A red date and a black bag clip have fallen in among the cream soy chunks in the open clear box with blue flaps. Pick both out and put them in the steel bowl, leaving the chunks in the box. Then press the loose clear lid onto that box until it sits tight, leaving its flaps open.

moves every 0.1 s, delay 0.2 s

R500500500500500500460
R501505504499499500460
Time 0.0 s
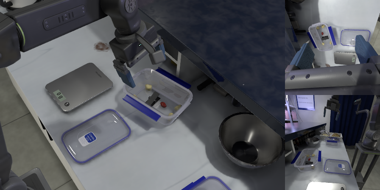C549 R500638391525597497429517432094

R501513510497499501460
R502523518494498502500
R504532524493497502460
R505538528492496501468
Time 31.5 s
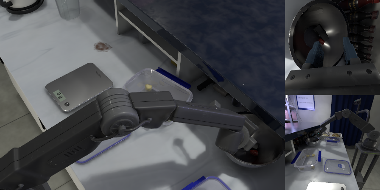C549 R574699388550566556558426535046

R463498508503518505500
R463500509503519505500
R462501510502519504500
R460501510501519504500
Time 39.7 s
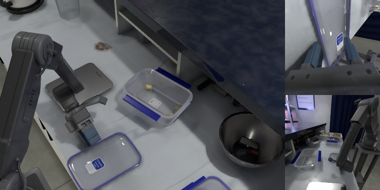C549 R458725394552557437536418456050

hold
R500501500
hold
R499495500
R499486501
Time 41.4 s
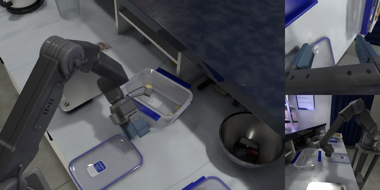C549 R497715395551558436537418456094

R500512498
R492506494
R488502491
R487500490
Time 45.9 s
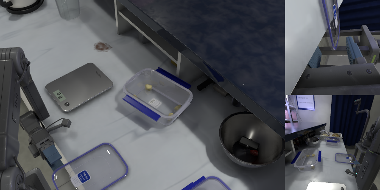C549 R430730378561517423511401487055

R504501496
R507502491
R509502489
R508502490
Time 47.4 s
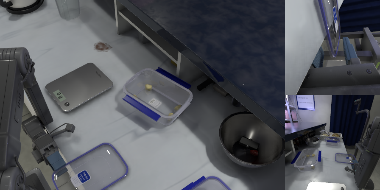C549 R434731374561517423511401487045

hold
R500500500500500500495
hold
R500500500500500500495
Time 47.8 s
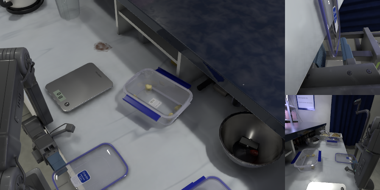C549 R434731374561517423511401487035

hold
R500500500500500500495
hold
R500500500500500500495
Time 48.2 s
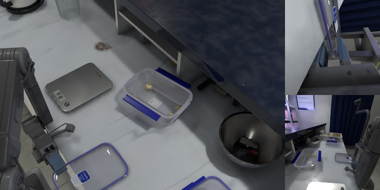C549 R434731374561517423511401487025

hold
R500500500500500500495
hold
R500500500500500500497
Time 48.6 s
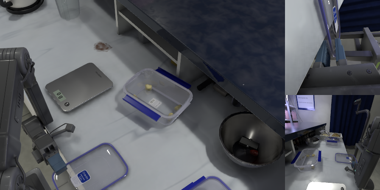C549 R434731374561517423511401487015

hold
hold
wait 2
R500489500
R500477500
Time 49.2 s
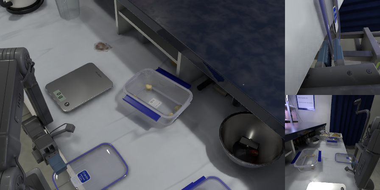C549 R434731374561517423511401487010

R501467501500499501497
R505463502500498501500
R517462508501492501500
R529464514501487501500
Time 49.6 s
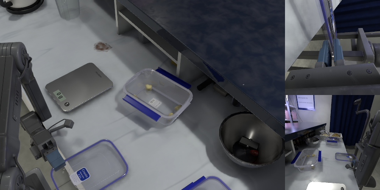C549 R434723374562517423511402487009

R537467518500483501500
R539471519500481500500
R537475518500480498500
R533480517499480497500
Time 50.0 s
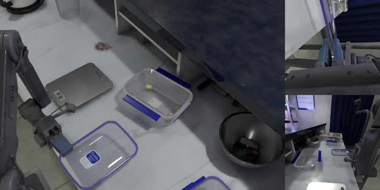C549 R445708379573520434516402488009

R529486516498480497500
R526490515498480497500
R524494514498480497500
R522496513498480498500
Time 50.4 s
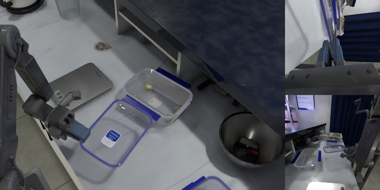C549 R459700385589517457516402493009

R521498513498480499500
R520498513499481499500
R521498513499481500500
R522499514498480501500
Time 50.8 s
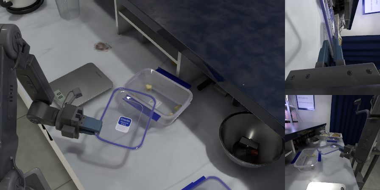C549 R468698391598514483514401500009

R524499515499480501500
R525499515500481502500
R527498516500481503500
R528498517500481503500
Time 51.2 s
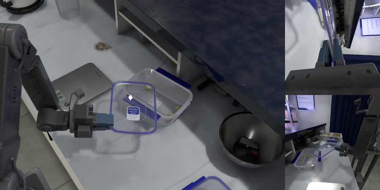C549 R478697397598515511514401506009

R529498517501481503500
R530498517502481504500
R532499518502481503500
R532501519501481503500
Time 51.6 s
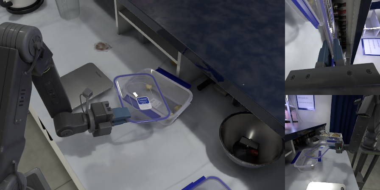C549 R489697404591519537517402510009

R533504519501481502500
R533505518501481502500
R531506517501482501500
R528505515500484500500
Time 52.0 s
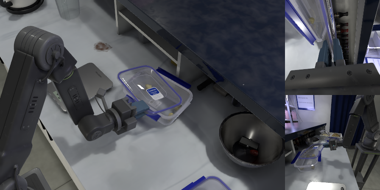C549 R503697411577523560518403513009

R522505512500488499500
R515503508500492499500
R507502505501495500500
R503500502
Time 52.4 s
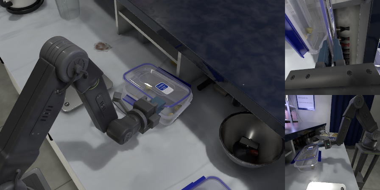C549 R514699417561523576515403517009

R500500500500500500500
hold
R500500500
R500501501
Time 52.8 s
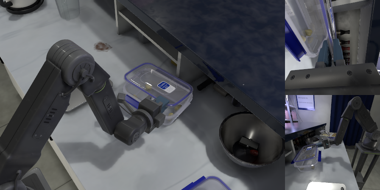C549 R516700418558523579515403517009

R500505502500499501500
R500509502499499501500
R500510501499499501500
R501507501
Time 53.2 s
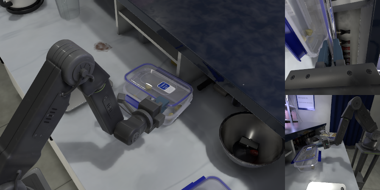C549 R516701419557523579515403518009

R502503503
R503501503500500500521
hold
hold
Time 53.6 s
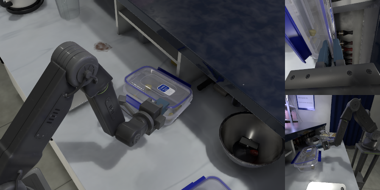C549 R516704420556525579516403519009

hold
hold
hold
hold
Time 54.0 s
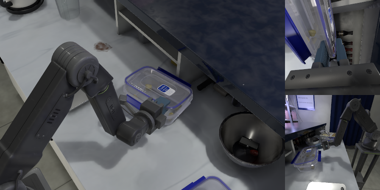C549 R517704420556524579516403519023

hold
R500500501499500501500
R500501501496500503500
R501501501493500506500
R501501501490500509500
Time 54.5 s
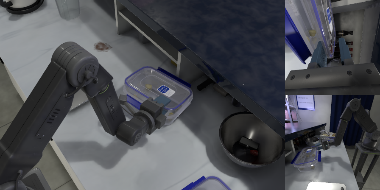C549 R517704420556525579516403519030

R501501502488500511500
R501501502486500512500
R501501502486500512500
R501501501486499512500
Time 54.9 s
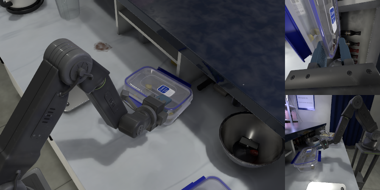C549 R517704421552542574527409532030

R501502501488500510500
R501501500489500508500
R500501499492500506500
R499502497495500504500
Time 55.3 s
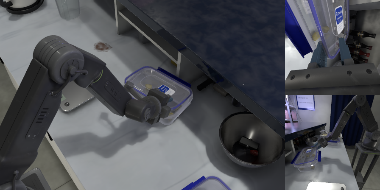C549 R517705421543563564541423548030

R497504496
R496504495
R495504495
R495505494
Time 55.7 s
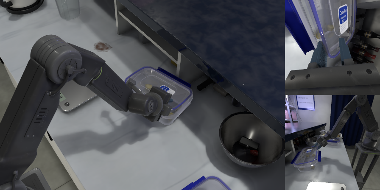C549 R517706420539571559545429554030

R495505494
R496504495
R496503496
hold
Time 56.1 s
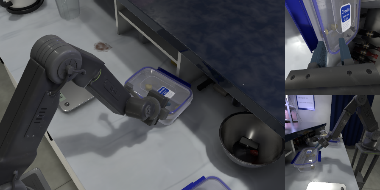C549 R515708418539570559545429554030

hold
hold
R500490500
R499481502
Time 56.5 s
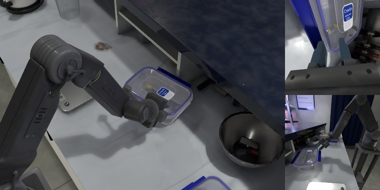C549 R514709417539571559545429554030

R499479512501500497500
R499483525503500495500
R500489538505501493500
R501496545506502493500
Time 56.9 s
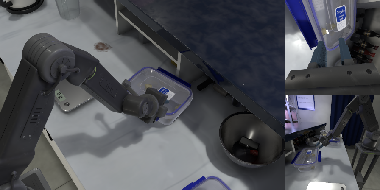C549 R514703419540570559544428554030

R501499546505503493500
R501500541505503494500
R500506529504503495500
R500512517
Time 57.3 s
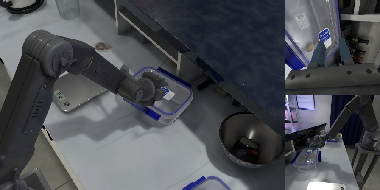C549 R514700436548561563538421547030

R500514507501501499500
R500512502
R500511500
R500509500
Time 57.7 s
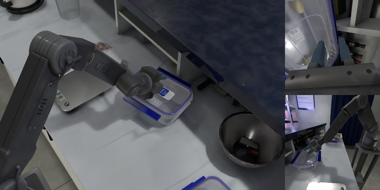C549 R514704444553556564536417543030

R500509500
hold
hold
R501500500
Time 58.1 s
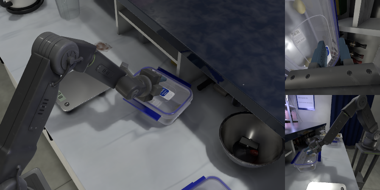C549 R514705444554555564535417542028

R501490500
R501483500
R500481501
R500489500
hold
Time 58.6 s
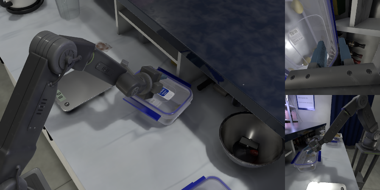C549 R514702444553556564536417543030

hold
hold
R495491495
R490482489500500500540
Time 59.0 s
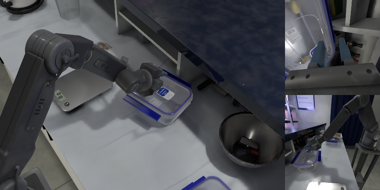C549 R514699444553556564536417543030

R483476480500500500540
R478475472501500499540
R473476466502500498540
R470479464502500498540
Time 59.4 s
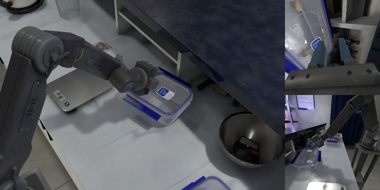C549 R509692438553556564536417543031

R470482464502500498540
R473484467502500498540
R479488475502500499500
R486491483502500499500
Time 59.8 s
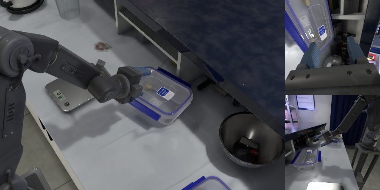C549 R497683424555552565533415540067

R493496492
hold
R500500500
hold
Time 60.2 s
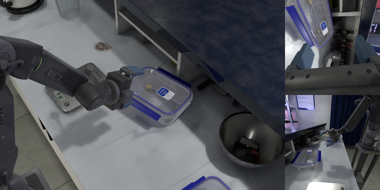C549 R492680418555550567532413538094

hold
R500500500
hold
hold
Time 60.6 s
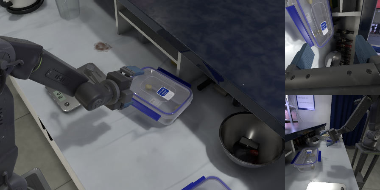C549 R492680418555550566532413538094

hold
hold
hold
hold
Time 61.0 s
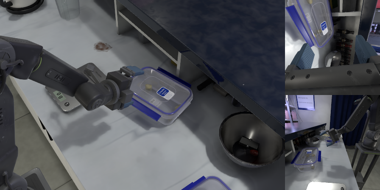C549 R492680418555550566532413538094

done
